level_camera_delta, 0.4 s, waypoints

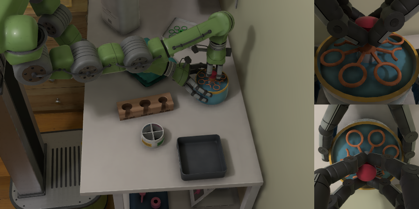R 220 1242 1140, 0 100 0, 7 0 100, 0, tips 19 -5 144, 18 7 144, -18 6 144, -18 -7 144. L 208 1299 1142, 93 34 -14, -15 0 -99, 126, tips 18 71 147, 18 -71 147, -18 -71 147, -18 71 146. Base. Camera 1350, 0 78 62, 100 -1 0

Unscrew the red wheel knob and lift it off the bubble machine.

R499497500501391500500t499504498i500492497m500491496r500510496 L500500500500500500486t500488503i500520505m500523505r500481504 B499501500
